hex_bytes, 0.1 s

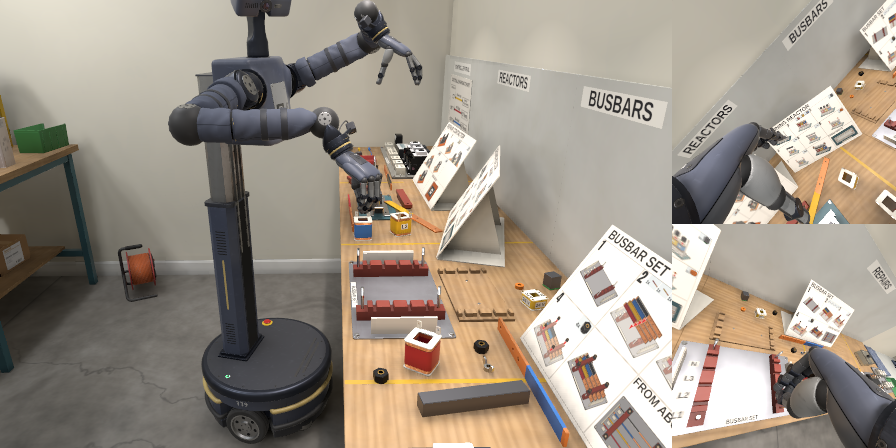R 67 379 1112, 0 100 0, 87 0 -50, 0, tips 13 43 123, 21 51 125, 4 52 125, -12 50 121, -27 53 109. L 190 125 1559, 0 100 0, -97 0 26, 96, tips 15 12 123, 21 -106 124, 4 -106 125, -13 -107 122, -28 -104 102. Base. Camera 1464, 0 36 93, 100 1 0

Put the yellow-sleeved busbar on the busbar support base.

80A8077FF800800800FFF8008008008008008008008008008008008008008008007EF8097FF800800800000800800800800800800800800800800800800800800800803800805
